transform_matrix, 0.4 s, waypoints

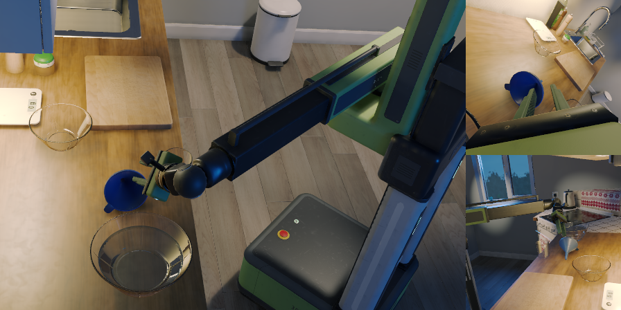R 339 782 124, 76 -28 -59, 21 -75 63, 36. Camera -411 1696 1265, 36 -66 -66, -80 -58 14
matrix: 0.618 0.215 0.757 0.339 0.602 -0.749 -0.279 0.782 0.507 0.627 -0.591 0.124; gripper: 0.036

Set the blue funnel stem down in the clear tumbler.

matrix: 0.695 0.300 0.653 0.373 0.567 -0.788 -0.241 0.769 0.442 0.538 -0.718 0.091
